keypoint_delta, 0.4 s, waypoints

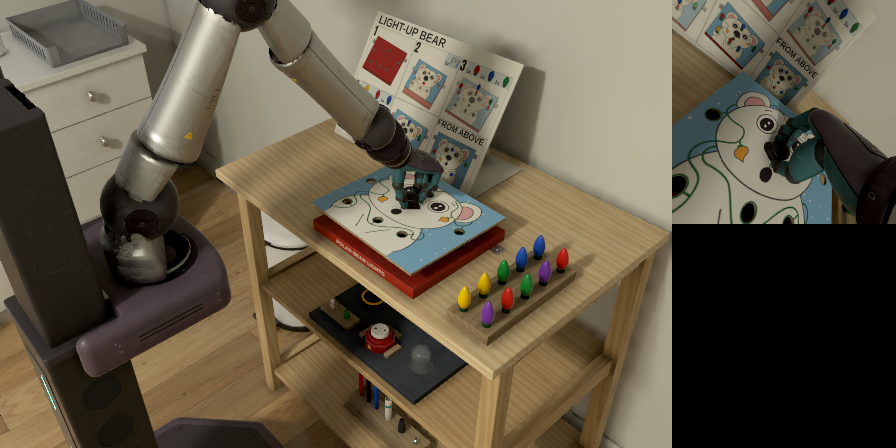R 112 799 1134, 1 100 -1, 76 0 65, 22, tips 15 26 124, 26 63 126, 6 61 124, -10 43 56, -22 41 51. Base. Camera 876, -3 60 80, 100 5 0

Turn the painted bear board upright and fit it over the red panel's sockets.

R498511499519500510495499491t502524492i497486495m500492497r500499500l500500500 B500500500
